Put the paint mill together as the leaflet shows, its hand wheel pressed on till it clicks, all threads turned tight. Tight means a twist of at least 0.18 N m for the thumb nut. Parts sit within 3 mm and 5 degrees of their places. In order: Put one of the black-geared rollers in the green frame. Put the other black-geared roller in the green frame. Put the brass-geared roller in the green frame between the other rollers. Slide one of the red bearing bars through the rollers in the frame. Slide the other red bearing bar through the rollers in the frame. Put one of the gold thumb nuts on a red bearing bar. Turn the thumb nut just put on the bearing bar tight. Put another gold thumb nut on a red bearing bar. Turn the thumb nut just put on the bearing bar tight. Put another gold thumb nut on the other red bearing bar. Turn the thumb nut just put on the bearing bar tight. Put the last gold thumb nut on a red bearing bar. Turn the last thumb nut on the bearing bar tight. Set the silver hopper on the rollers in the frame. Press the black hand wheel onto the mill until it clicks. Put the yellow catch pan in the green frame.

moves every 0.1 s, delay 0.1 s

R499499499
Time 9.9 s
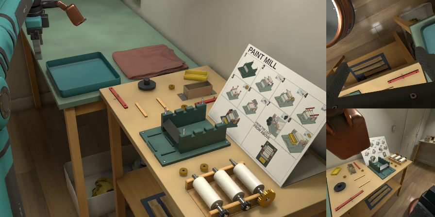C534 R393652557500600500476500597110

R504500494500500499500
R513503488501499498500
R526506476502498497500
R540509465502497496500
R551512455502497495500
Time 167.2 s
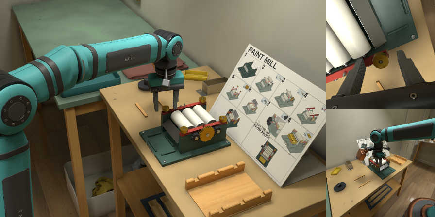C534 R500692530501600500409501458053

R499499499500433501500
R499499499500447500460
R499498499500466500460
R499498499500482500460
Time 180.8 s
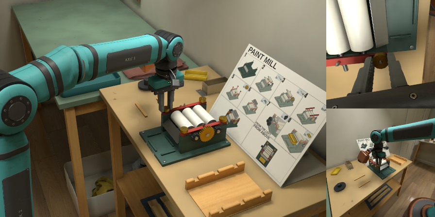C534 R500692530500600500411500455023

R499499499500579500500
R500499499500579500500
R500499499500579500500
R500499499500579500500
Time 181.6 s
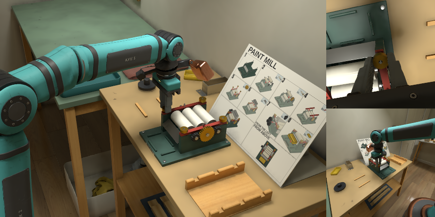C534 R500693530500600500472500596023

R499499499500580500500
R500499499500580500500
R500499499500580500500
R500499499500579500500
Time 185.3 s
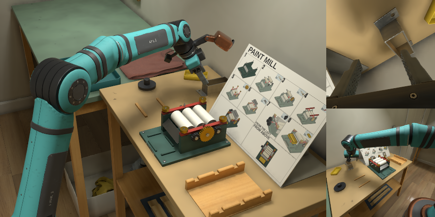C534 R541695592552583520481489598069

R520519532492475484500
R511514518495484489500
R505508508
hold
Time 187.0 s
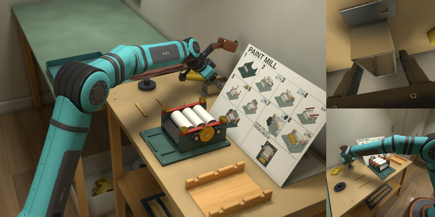C534 R554710604559576527459500591061

hold
R498498498
R497498498
hold
R498498498500500500460
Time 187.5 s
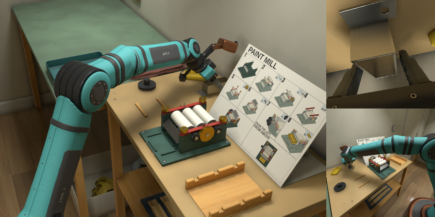C534 R554710604559576527459500591061

R499498499500500500460
R499498499500500500460
R499498499500500500490
R498497499500500500490
R495489497500497501490
R491479493499493502500
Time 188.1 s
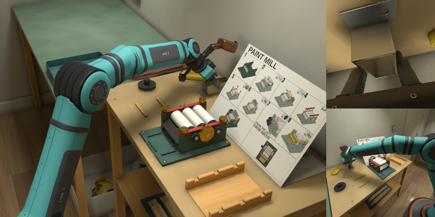C534 R553710604559577527459500591044

R486466481498483503500
R481456468496474504500
R478449454496466504500
R477447445496462504500
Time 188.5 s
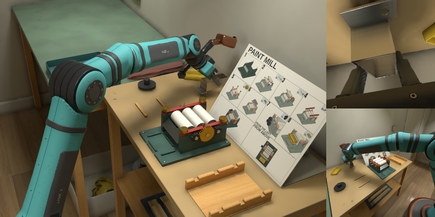C534 R550703600553579532447501585044

R477447439497459504500
R477449435498458504500
R476453431498457504500
R475457428499456504500
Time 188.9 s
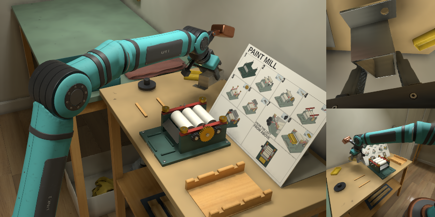C534 R543687581531583547415501553044

R473464425501456503500
R472471422502456503500
R471481420505456502500
R471491418506457502500
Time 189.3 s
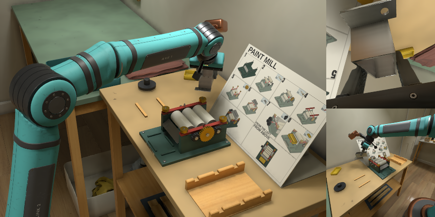C534 R537677562508583555401499516044

R474503421507460501500
R478511426508464501500
R485517439507472501500
R493518454505480501500
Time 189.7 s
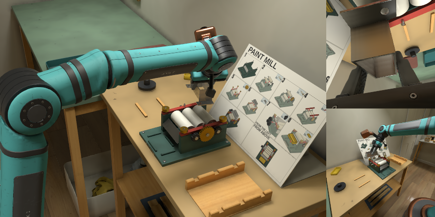C534 R529677538484579559403499474044

R498514471503488501500
hold
hold
hold
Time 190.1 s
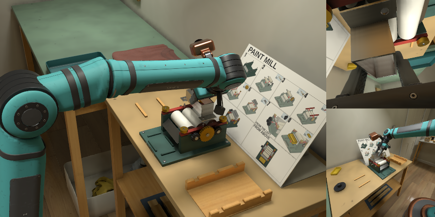C534 R527681527473576559410500457044

hold
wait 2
R499502498
R500505498
R500509498
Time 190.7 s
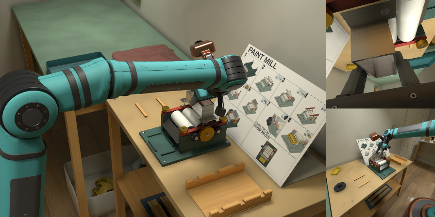C534 R527682527472576558410500457044

R500511498
R500512498
R499512499
R499508499
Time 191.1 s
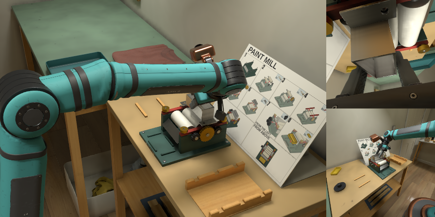C534 R528685526472576558410500457044

hold
hold
hold
R499499499500499500515
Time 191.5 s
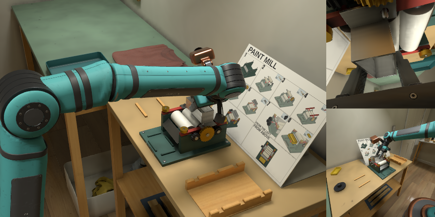C534 R528688526472576558410500457044

hold
hold
hold
R499497499
R499489500500501500500
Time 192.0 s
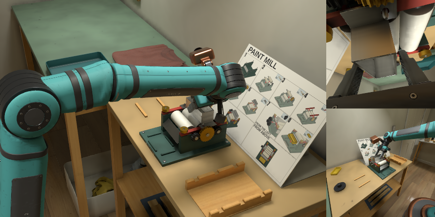C534 R527688526472576558410500456059

R498480504500502501500
R493472519498505503500
R486468535496510506500
R474468552493517511500
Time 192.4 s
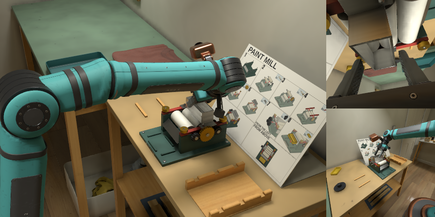C534 R527683529472577558409498458059

R463471560491525516500
R451479562489533521500
R444488560488540525497
R443497556487546528500
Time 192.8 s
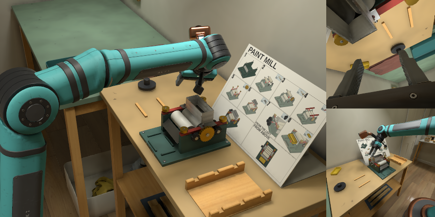C534 R516675546474578557403480484058

R447504553487549530500
R454508550487552531500
R461512547488553532500
R467514544488554532500
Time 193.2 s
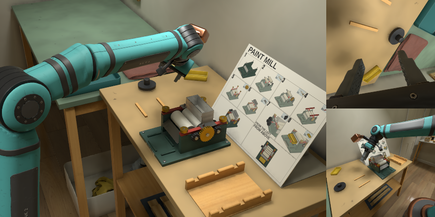C534 R499677565480579557424450542056

R471516542489554532500
R475516540489554532500
R478517539489555531500
R480518538489555531500
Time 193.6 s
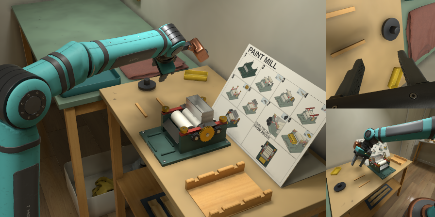C534 R491682577486580558478441577056

R482519538489555531500
R484520537489555532500
R485520536489555532500
R485520535490555531500
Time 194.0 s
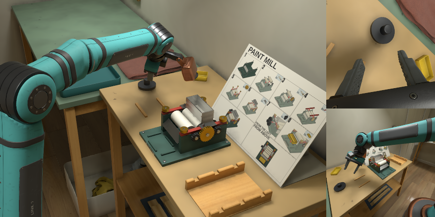C534 R487688587491583555534451580056

R486521534490554531500
R487520532490554530500
R489520529490551529500
R493517524492544525500
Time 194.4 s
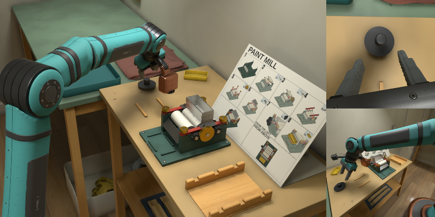C534 R483695599494587549588482544056

R495513517494535519500
R498508510497522512500
R499503504498512506500
hold
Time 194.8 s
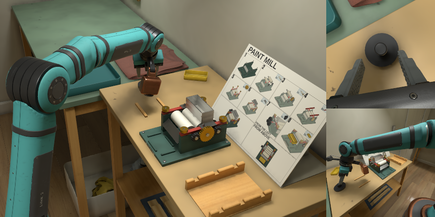C534 R482699603494588547599498516056

hold
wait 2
R499507504
R498516508500500500493
R497524512
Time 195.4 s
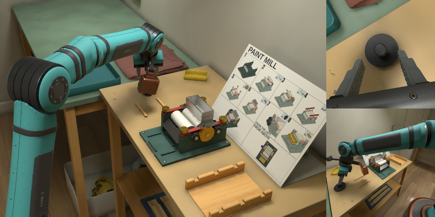C534 R482699604494588546599500514056

R497526514500500501492
R497525513
R497522512
R498515507
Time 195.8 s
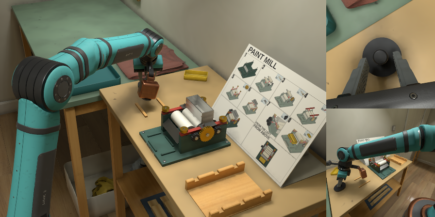C534 R481707608493588546599500514041

hold
R499502501
hold
hold
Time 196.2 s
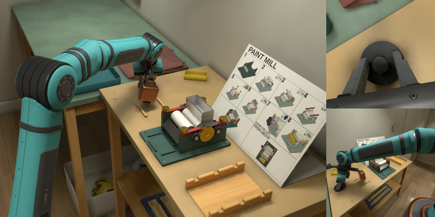C534 R481711610493588546599501514041

hold
R499498499501500500460
R499498499501500500460
R500498499500500500464
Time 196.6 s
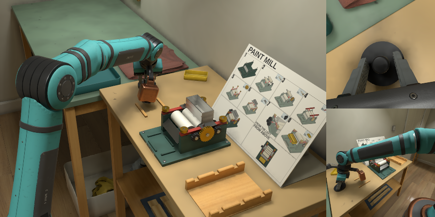C534 R481711610493588546599501514026

hold
R500497498
R500488498499501498500
R501478495496501496500
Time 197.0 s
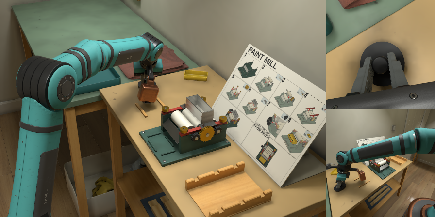C534 R481711610493588546599501514024

R506471485488503490500
R513469474480505484500
R520476462473507478500
R525482454468508474500
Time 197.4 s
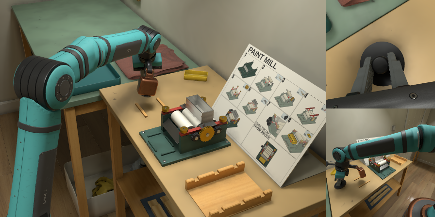C534 R483704606503594535599493512024

R528488449466509472500
R529491447465509472500
R528491447465510472500
R527490447464509472500
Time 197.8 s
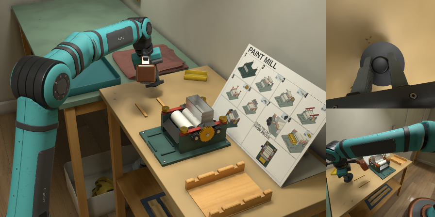C534 R491701591530595501595470510024

R526489447464510472500
R525488448464509472500
R525488448464510473500
R525489447464510474500
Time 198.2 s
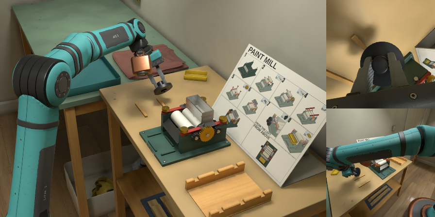C534 R499698576554577465584449517024

R525495445466509476500
R524500446471508479500
R521505452479505485500
R517507461487504490500
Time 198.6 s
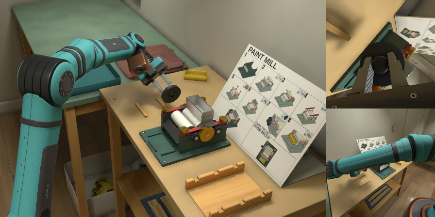C534 R507697561564546439572437529024

R510505474493502495500
R505502485
hold
hold
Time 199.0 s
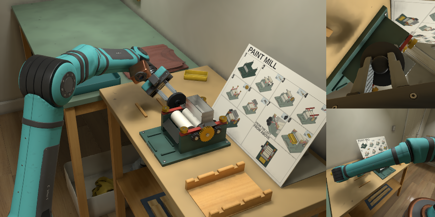C534 R510699553565537434569436532024

hold
hold
R501499496
R502499493
R504499489
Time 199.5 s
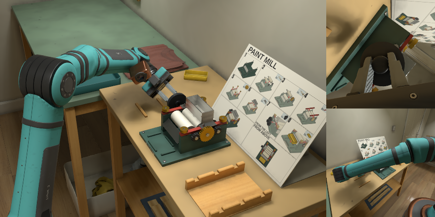C534 R510699552565537434569436533024

R505498487
R506498486
R506498485
R506498485
